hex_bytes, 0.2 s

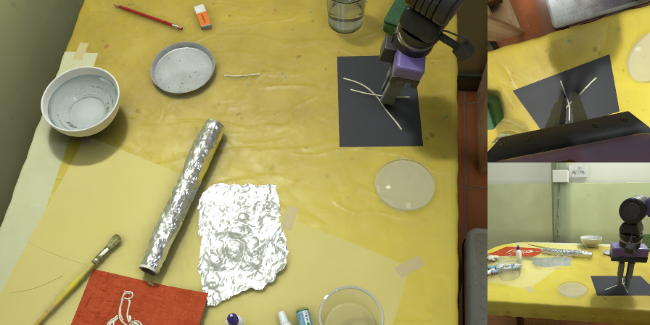R 164 1028 753, -19 98 4, -18 0 -98, 14. Camera 1789, -9 85 51, 99 10 0

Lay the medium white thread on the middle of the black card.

800800800800800800D16
